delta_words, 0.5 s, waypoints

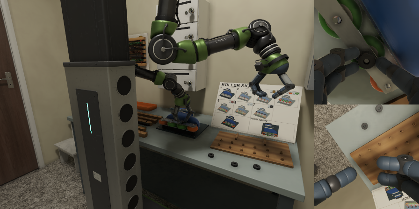R 397 147 599, 0 100 0, -52 0 85, 24, tips 0 -21 129, 12 20 131, -12 20 131. L 134 341 911, 0 100 0, 96 0 27, 21, tips 0 21 145, 12 -18 146, -12 -17 146. Base. Camera 426, -1 26 97, 100 3 0

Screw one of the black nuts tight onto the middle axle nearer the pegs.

R right 0 close 1t500499500i500500501m500501500 L up 2 away 1 ccw 57 close 1t500499500i500500500m500500500 B500500500
